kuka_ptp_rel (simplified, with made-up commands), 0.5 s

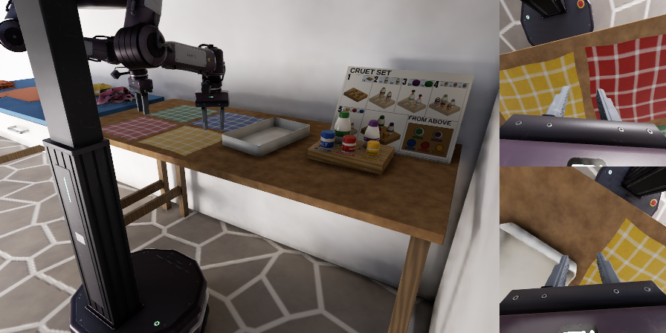R joints -29 9 -3 111 -38 -79 11, 274 -194 893, 0 -1 -100, -55 83 0, 46. L joints -33 18 -22 119 -12 -82 23, 236 133 915, 0 0 -100, 28 96 0, 46. Torso joints 946. Base. Camera -568 -924 1232, 75 52 -41, 56 -83 -1

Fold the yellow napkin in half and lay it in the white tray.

R: PTP_REL {A1 4.64, A2 2.44, A3 -5.01, A4 -3.45, A5 -4.24, A6 0.29, A7 -5.90}
L: PTP_REL {A1 5.30, A2 -2.25, A3 0.57, A4 -5.35, A5 -9.30, A6 0.13, A7 -11.95}
